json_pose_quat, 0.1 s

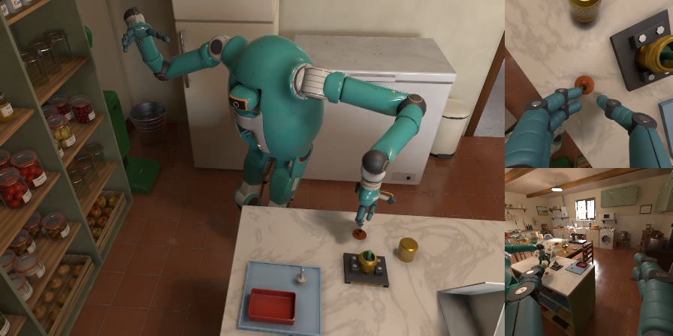R 382 -231 514, 34 94 -7, 94 -34 1, 126, tips 0 -75 146, 12 74 147, -12 74 147. L 156 599 93, 1 2 -100, 98 22 1, 21, tips 0 20 145, 12 -18 146, -12 -18 146. Base. Camera 1023 1030 1047, -52 -58 -63, -74 68 -2
{"right": {"position": [0.382, -0.231, 0.514], "rotation": [0.389, -0.595, -0.425, -0.561], "gripper": 0.126, "thumb": [0.000, -0.075, 0.146], "index": [0.012, 0.074, 0.147], "middle": [-0.012, 0.074, 0.147]}, "left": {"position": [0.156, 0.599, 0.093], "rotation": [0.005, -0.624, -0.781, -0.011], "gripper": 0.021, "thumb": [0.000, 0.020, 0.145], "index": [0.012, -0.018, 0.146], "middle": [-0.012, -0.018, 0.146]}, "base": [0.000, 0.000, 0.000]}

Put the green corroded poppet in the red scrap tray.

{"right": {"position": [0.383, -0.231, 0.513]}, "left": {"position": [0.182, 0.622, 0.119], "rotation": [0.020, -0.690, -0.722, -0.046], "thumb": [0.000, 0.020, 0.146], "middle": [-0.012, -0.019, 0.146]}}
